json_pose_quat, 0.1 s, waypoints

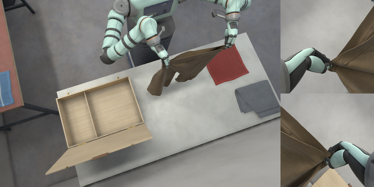R 485 -125 1384, 50 8 -86, 85 14 50, 0, tips 11 41 100, 20 46 105, 8 52 107. L 489 205 1384, 55 -16 -82, -79 22 -57, 0, tips 17 -41 102, 19 -47 106, 6 -41 103. Base. Camera 749 -350 2243, -19 7 -98, 32 95 1
{"right": {"position": [0.485, -0.125, 1.384], "rotation": [0.171, 0.624, 0.737, 0.198], "gripper": 0.000, "thumb": [0.011, 0.041, 0.100], "index": [0.020, 0.046, 0.105], "middle": [0.008, 0.052, 0.107]}, "left": {"position": [0.489, 0.205, 1.384], "rotation": [0.177, -0.577, 0.760, -0.241], "gripper": 0.000, "thumb": [0.017, -0.041, 0.102], "index": [0.019, -0.047, 0.106], "middle": [0.006, -0.041, 0.103]}, "base": [0.000, 0.000, 0.000]}

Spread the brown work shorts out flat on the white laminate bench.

{"right": {"rotation": [0.170, 0.626, 0.735, 0.199], "thumb": [0.018, 0.068, 0.082], "index": [0.015, 0.022, 0.090], "middle": [0.005, 0.034, 0.098]}, "left": {"position": [0.489, 0.205, 1.385], "rotation": [0.179, -0.572, 0.762, -0.245], "thumb": [0.019, -0.071, 0.080], "index": [0.015, -0.017, 0.089], "middle": [0.004, -0.032, 0.098]}, "base": [0.000, -0.001, 0.000]}
